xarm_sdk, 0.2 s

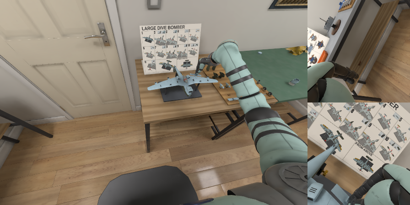R 610 -370 944, 0 13 -99, 99 -16 -2, 0, tips 12 35 104, 15 42 105, 5 37 55. L 146 556 903, -21 -1 -98, -15 -99 5, 81, tips 13 10 103, 18 -89 104, 3 -90 105. Base. Camera 147 -14 1337, 59 -13 -80, -18 -98 3
right.set_servo_cartesian([610.3, -370.2, 944.4, -178.8, -7.3, 80.4])
right.set_gripper_position(0)
right.move_thumb(12.1, 34.8, 104.4)
right.move_index(14.8, 42.4, 105.4)
right.move_middle(5.5, 36.9, 54.6)
left.set_servo_cartesian([146.4, 555.5, 903.1, 177.4, 12.1, -9.1])
left.set_gripper_position(850)
left.move_thumb(12.7, 10.3, 103.3)
left.move_index(17.8, -89.1, 104.3)
left.move_middle(3.4, -89.5, 105.2)
base.move(0.0, 0.0, 0.0)

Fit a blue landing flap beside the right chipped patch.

right.set_servo_cartesian([609.8, -371.7, 950.2, -178.6, -7.3, 80.4])
right.set_gripper_position(6)
right.move_thumb(13.7, 42.5, 101.7)
right.move_index(16.0, 33.0, 102.2)
right.move_middle(5.5, 37.4, 54.9)
left.set_servo_cartesian([147.0, 555.3, 903.3, 177.3, 12.0, -9.1])
base.move(0.0, 0.1, 0.0)
